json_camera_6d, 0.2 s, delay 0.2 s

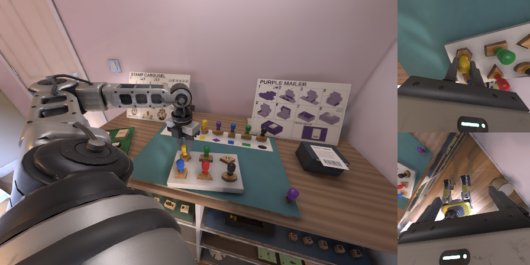R 303 60 -10, 0 82 57, 64 44 -63, 110. L -54 61 514, 0 82 57, 84 31 -44, 26. Base. Head 50 35. Camera 437, 0 -82 -57
{"right": {"position": [0.303, 0.060, -0.010], "rotation": [0.765, -0.369, 0.528, 0.644, 0.439, -0.627], "gripper": 0.110}, "left": {"position": [-0.054, 0.061, 0.514], "rotation": [0.537, -0.484, 0.691, 0.844, 0.309, -0.439], "gripper": 0.026}, "base": [0.000, 0.000, 0.000], "head": [0.871, 0.611]}

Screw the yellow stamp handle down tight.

{"right": {"position": [0.303, 0.060, -0.010], "rotation": [0.765, -0.369, 0.528, 0.644, 0.438, -0.627], "gripper": 0.110}, "left": {"position": [-0.054, 0.061, 0.514], "rotation": [0.677, -0.421, 0.603, 0.736, 0.390, -0.554], "gripper": 0.000}, "base": [0.000, 0.000, 0.000], "head": [0.870, 0.611]}
